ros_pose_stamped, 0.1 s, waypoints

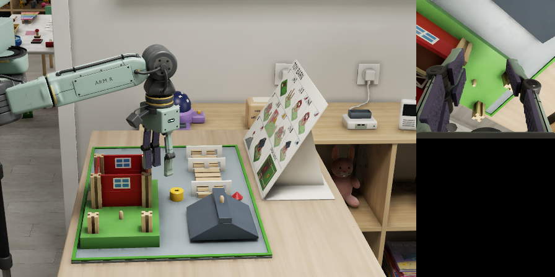R 685 -216 158, 0 -1 -100, 75 -67 1, 50. Base. Camera 971 -1671 815, -11 92 -37, 99 13 2
pose: {position: {x: 0.6854, y: -0.2159, z: 0.1578}, orientation: {x: 0.912, y: 0.409, z: 0.000, w: 0.004}}
gripper: {position: 0.0504}
base: {forward: 0.0000, left: 0.0000, turn_left: 0.000}

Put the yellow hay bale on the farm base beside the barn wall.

pose: {position: {x: 0.6892, y: -0.1904, z: 0.1540}, orientation: {x: 0.876, y: 0.483, z: 0.002, w: -0.001}}
base: {forward: -0.0001, left: 0.0002, turn_left: 0.000}
